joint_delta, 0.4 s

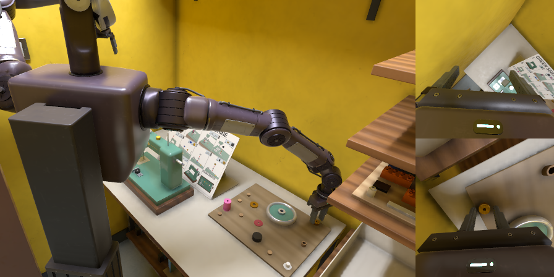R joints 59 73 -127 33 -32 43 -133, 253 -767 36, 0 0 -100, -51 86 0, 37. L joints 147 27 -128 79 -75 33 136, 601 213 554, 39 -1 -92, -1 -100 0, 110. Torso joints 807. Base. Camera -601 -372 822, 87 7 -48, 11 -99 6

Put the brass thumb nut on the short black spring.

R459482512477533512527500 B500500500
